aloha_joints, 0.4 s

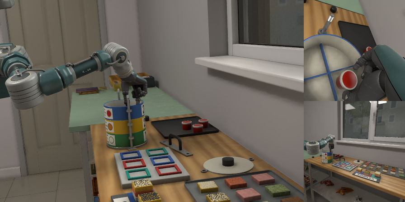R joints 114 122 -98 107 97 -72 -27, 303 -534 998, 0 0 -100, 98 20 0, 30, tips 15 15 124, 15 78 125, 6 43 74, -10 40 66, -22 39 59. Torso joints 683. Base. Camera -713 -1540 1272, 73 66 -18, 66 -75 -7
[1.989, 2.135, -1.715, 1.872, 1.702, -1.253, -0.475, 0.32, 0.015, 0.015, 0.124, 0.015, 0.078, 0.125, 0.006, 0.043, 0.074, -0.010, 0.040, 0.066, -0.022, 0.039, 0.059, 0.683, 0.000, 0.000, 0.000]

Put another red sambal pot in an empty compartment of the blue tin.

[1.998, 1.931, -1.677, 1.715, 1.724, -1.291, -0.418, 0.35, 0.015, 0.013, 0.124, 0.015, 0.081, 0.125, 0.006, 0.043, 0.074, -0.010, 0.040, 0.066, -0.021, 0.039, 0.059, 0.683, 0.000, 0.000, 0.000]
